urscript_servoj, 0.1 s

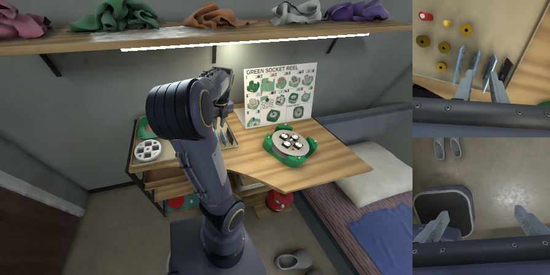R joints -12 -5 -24 109 -23 72 -5, 328 -348 842, 0 0 -100, 0 -100 0, 110. L joints 29 -15 -32 98 -17 77 43, 138 538 874, 1 0 -100, 97 24 1, 27. Torso joints 295. Base. Head 78 47. Camera -14 78 1309, 14 67 -73, 98 -20 0
servoj([-0.2168, -0.0846, -0.4187, 1.9095, -0.3954, 1.2617, -0.0887]) # right
rq_move(0) # right
servoj([0.5050, -0.2583, -0.5624, 1.7107, -0.2984, 1.3417, 0.7573]) # left
rq_move(193) # left
set_torso([0.295])
set_base([0.000, 0.000, 0.0000])
set_head([1.3697, 0.8208])

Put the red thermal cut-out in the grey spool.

servoj([0.5291, -0.2462, -0.7242, 1.6533, -0.2722, 1.3413, 0.5273]) # left
set_base([0.000, 0.000, -0.0004])
set_head([1.3685, 0.8206])
